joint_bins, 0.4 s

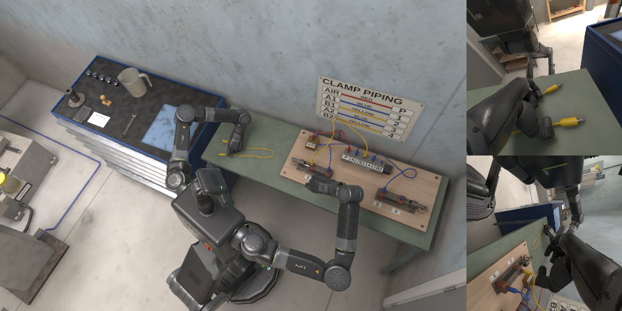R joints 88 72 -55 103 134 -84 -98, 425 -260 217, 50 35 -79, -57 82 0, 12, tips 17 28 106, 18 66 108, 7 43 74, -10 41 66, -22 39 59. L joints 108 41 -124 88 130 -96 -106, 381 277 -12, -18 31 -93, 87 50 0, 28, tips 16 -16 107, 16 -76 108, 6 -43 74, -10 -40 66, -21 -39 60. Torso joints 233. Base. Camera -91 -534 1594, 25 42 -87, 66 -73 -16

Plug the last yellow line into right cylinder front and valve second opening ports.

128 128 128 128 128 128 128 32 128 128 128 128 128 128 128 128 128 128 128 128 128 128 128 135 128 129 123 130 117 122 71 128 127 128 128 128 128 128 128 128 128 128 128 128 128 128 128 128 128 128
